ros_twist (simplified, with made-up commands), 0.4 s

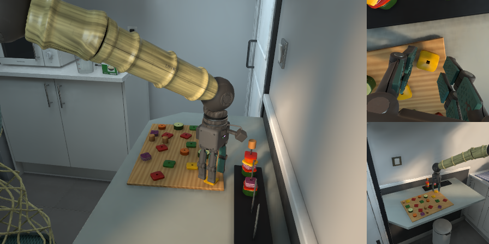R 869 -420 47, 0 1 -100, -71 -70 0, 46. Camera 637 -1072 525, 20 88 -43, 98 -22 1

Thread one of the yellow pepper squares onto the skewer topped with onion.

twist: {linear: {x: 0.000, y: -0.001, z: -0.046}, angular: {x: 0.00, y: 0.00, z: 0.00}}
gripper: {position: 0.046}
